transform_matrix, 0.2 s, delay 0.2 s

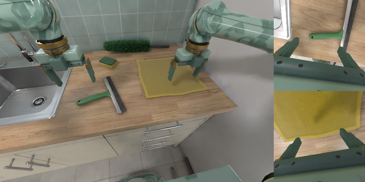R 478 -280 997, -1 0 -100, 0 -100 0, 110. L 489 156 1033, -1 0 -100, 0 -100 0, 110. Camera 173 -14 1297, 64 -12 -76, -18 -98 0
right matrix: 1.000 0.003 -0.007 0.478 0.003 -1.000 0.000 -0.280 -0.007 0.000 -1.000 0.997; gripper: 0.110
left matrix: 1.000 0.001 -0.008 0.489 0.001 -1.000 0.002 0.156 -0.008 -0.002 -1.000 1.033; gripper: 0.110

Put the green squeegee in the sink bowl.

right matrix: 1.000 0.002 0.001 0.477 0.002 -1.000 -0.002 -0.280 0.001 0.002 -1.000 0.974
left matrix: 1.000 0.001 -0.002 0.488 0.001 -1.000 0.000 0.156 -0.002 0.000 -1.000 1.011
